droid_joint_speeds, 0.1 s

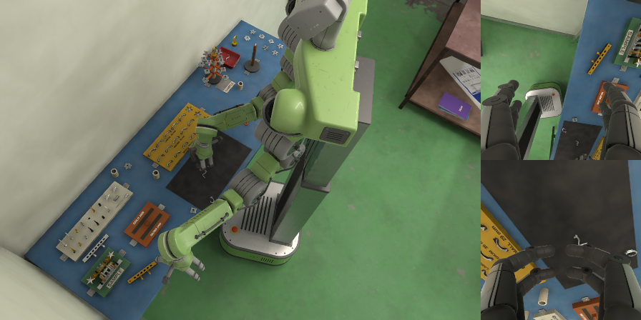R joints -44 -12 25 86 143 112 52, 357 67 54, 10 9 -99, -71 71 -1, 14, tips 18 -15 130, 18 15 131, -18 15 131, -18 -15 130. L joints 57 -21 77 55 123 144 -124, 298 533 212, 0 0 -100, 98 -18 0, 126, tips 18 74 147, 18 -74 147, -18 -74 147, -18 74 147. Torso joints 826. Base. Camera 150 791 1505, 2 -47 -88, -97 -21 9

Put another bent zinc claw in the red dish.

[-0.29, 0.13, -0.18, -0.14, 0.11, -0.37, 0.49, 0.89, 0.000, 0.000, 0.000, 0.000, 0.000, 0.000, 0.000, 0.000, 0.000, 0.000, 0.000, 0.000, 0.00, -0.02, 0.01, 0.01, 0.00, 0.01, 0.00, 0.00, 0.000, 0.000, 0.000, 0.000, 0.000, 0.000, 0.000, 0.000, 0.000, 0.000, 0.000, 0.000, 0.000, 0.000, 0.000, 0.00]
